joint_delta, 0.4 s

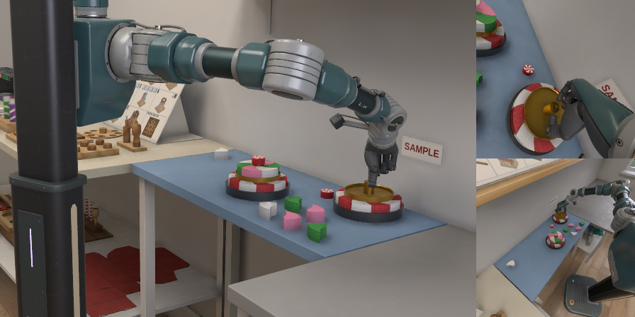R joints 82 102 -103 89 123 -40 -51, 397 -549 867, 3 0 -100, 95 32 3, 19, tips 17 23 106, 17 70 108, 7 44 74, -10 40 65, -21 38 58. Torso joints 669. Base. Camera -1097 -1002 1307, 85 46 -24, 48 -87 3

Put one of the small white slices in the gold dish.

R529569526611469419479509t498494501i499506500m500500500r500500500l500501501 T501 B500500500
